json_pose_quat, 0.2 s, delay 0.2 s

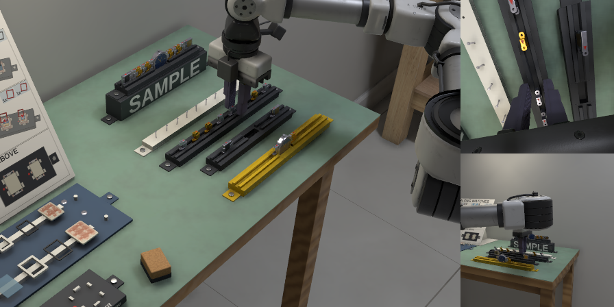R 664 -239 856, 0 -1 -100, -97 24 0, 18. Camera 227 855 1688, 29 -72 -63, -90 -42 7
{"arm": {"position": [0.664, -0.239, 0.856], "rotation": [0.003, 0.618, -0.786, 0.004], "gripper": 0.018}}

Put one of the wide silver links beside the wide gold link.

{"arm": {"gripper": 0.000}}
